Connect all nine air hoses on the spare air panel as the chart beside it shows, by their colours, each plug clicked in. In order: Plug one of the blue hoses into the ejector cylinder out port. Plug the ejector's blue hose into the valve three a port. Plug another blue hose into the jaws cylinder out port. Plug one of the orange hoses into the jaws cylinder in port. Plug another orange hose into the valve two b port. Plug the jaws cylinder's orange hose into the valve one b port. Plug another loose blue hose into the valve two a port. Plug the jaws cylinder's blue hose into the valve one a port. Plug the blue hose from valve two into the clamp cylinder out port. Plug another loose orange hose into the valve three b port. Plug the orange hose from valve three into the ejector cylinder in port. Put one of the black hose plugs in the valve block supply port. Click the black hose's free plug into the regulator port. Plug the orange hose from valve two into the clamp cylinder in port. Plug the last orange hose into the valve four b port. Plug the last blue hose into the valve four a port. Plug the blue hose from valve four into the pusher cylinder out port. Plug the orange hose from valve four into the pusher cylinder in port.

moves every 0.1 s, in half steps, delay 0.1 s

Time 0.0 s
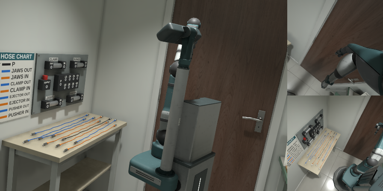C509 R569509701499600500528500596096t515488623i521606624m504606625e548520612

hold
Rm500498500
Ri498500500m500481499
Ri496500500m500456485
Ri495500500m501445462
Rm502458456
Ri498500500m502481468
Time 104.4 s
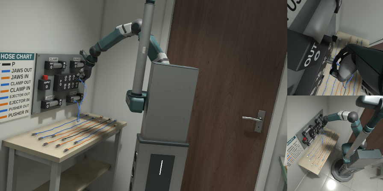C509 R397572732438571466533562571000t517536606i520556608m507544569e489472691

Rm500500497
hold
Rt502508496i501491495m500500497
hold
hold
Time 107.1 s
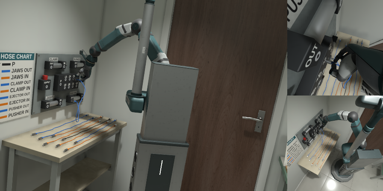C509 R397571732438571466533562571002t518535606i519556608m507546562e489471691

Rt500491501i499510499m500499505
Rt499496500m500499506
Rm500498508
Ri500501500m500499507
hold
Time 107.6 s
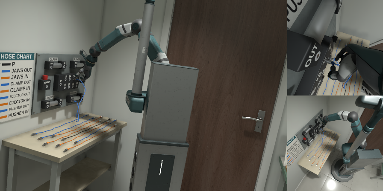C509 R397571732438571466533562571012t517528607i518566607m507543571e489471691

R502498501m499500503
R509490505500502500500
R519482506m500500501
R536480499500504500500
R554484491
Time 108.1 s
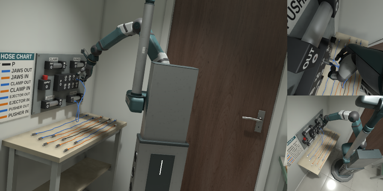C509 R401568733438571467534562570011t517528607i518566607m506543574e493469690

R573492476504498501500
R585502459506490502500
R584510444509480503500
R575520432513472504500
R555528425513468504500
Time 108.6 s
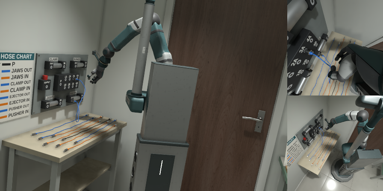C509 R423570720440572465522557579011t517528607i518566607m506543574e508459682

R534534425513466504500
R513538424513466504500
R500540426511466504500
R490540429511466504500
R481540430513466504500
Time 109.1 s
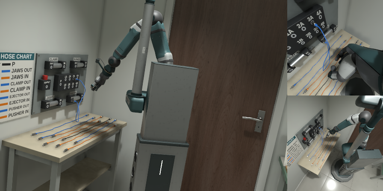C509 R427580700449574456493547588011t517528607i518566607m506543574e507458678

R476542433513464506500
R470542433513466506500
R467542434513466506500
R462542437513466506500
R460544438512466508500
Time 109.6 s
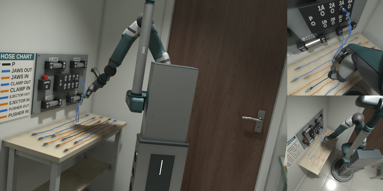C509 R419592683461578451461534586011t517528607i518566607m506543574e493465676

R458544437514468509500
R454544436514468509500
R451546437514468509500
R449548439516468510500
R447550438515468511500
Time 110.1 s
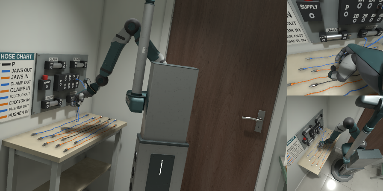C509 R407605667470582451434519573011t517528607i518566607m506543574e477477670

R443550437515468511500
R443550439517470512500
R440554440516470514500
R439556442516470514500
R441558444515474511500
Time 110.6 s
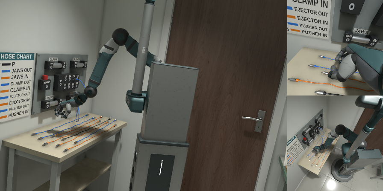C509 R391620650475587457414501551011t517528607i518566607m506543574e464494662

R444556447513478511500
R458550463508486509500
R473540478503494503500
R486522491
R495506496499500502500
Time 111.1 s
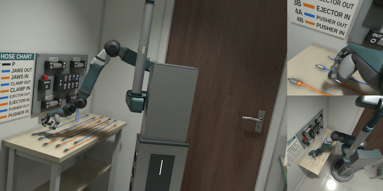C509 R382632642476588460409493541011t517528607i518566607m506543574e457508658

hold
hold
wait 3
R497510491500498500500
R491524478500496500500
R486536468500494500500
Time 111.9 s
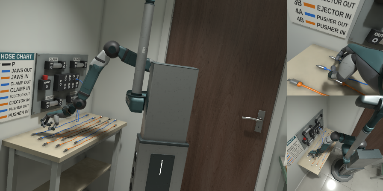C509 R381633640475588459409493540011t517528607i518566607m506543574e456511656

R485542463500494500500
R489542469
R494536479500498500500
R497526491
R497516495499500502500
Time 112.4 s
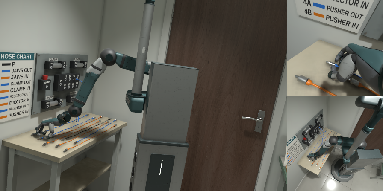C509 R378644632478588458407493536011t517528607i518566607m506543574e454522653

R499508497
R500504500500500500500
R500504500
Rt500499501
Rt500504501i500495500
hold
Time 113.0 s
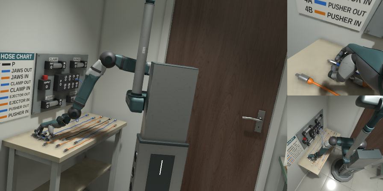C509 R378645632477588458407493536010t518529606i518566607m506543574e454523652

Ri500495500
Ri501495500
Rt499501500i500495500
Rt499502500i500495500
Rt499500499i500498498
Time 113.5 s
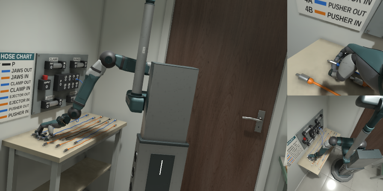C509 R378645632477588458407493536003t518533606i518558608m507543574e454523652

Rt500506497i501494496m500500498
Rt501511494i503489493m500500497
Rt501512495m500500497
Rt501513494i502487493m500500497
Rm500500497
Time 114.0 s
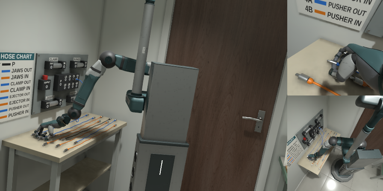C509 R378646632477588458407493536002t519534606i523558607m507543571e454523652

Rm500500497
Rm500500497
hold
Rm499496501
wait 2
Rm500497503
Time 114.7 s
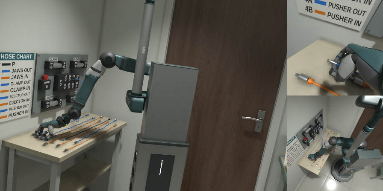C509 R378646632477588458407493536000t519535605i519557607m506538570e454523652

hold
Rm500498503
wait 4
R501488503
R503476505498502499500
R503468509493508496500
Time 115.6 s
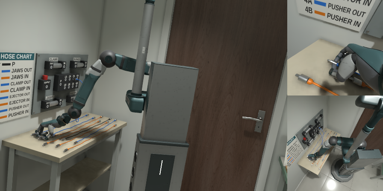C509 R378643632477588458407493537000t519535606i519557607m506537572e454520653

R506464513486516491500
R507466517483522488500
R506468519480524485500
R509468522480526485500
R511470523480528485500
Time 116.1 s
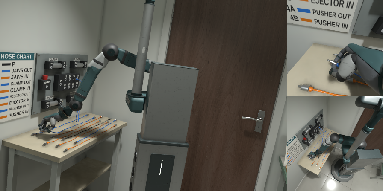C509 R380634637477582448417511554000t519535606i519557607m506537572e457510655

R511472525480530485500
R510474527480530485500
R510474527482530485500
R512474527481530487500
R511476529483530488500
